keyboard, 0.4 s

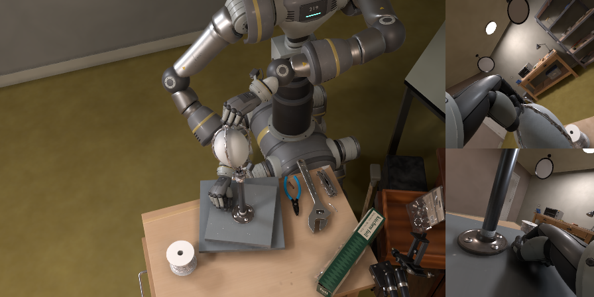R -106 1441 881, 10 79 -60, -57 -45 -69, 0, tips 30 56 84, 17 36 53, 5 34 54, -8 32 47, -18 31 45. L -71 1013 881, -42 84 -35, 71 54 44, 0, tips 17 -37 67, 14 -42 105, 5 -37 63, -8 -34 56, -19 -33 50. Camera 1479, -6 78 62, 100 8 0

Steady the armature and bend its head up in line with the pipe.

R> thumb -1 0 1 ring 0 0 1 little 0 1 1 L> d14 r1 s8 index 0 1 -1
